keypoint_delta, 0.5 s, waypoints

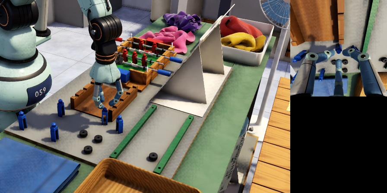R -92 625 984, 0 100 0, 55 0 -84, 25, tips 0 -20 146, 17 10 147, -18 10 147. Base. Camera 726, 3 52 85, 100 -6 0

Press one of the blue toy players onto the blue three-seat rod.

R501523500497500504502500496t500500500i501500500m500500500
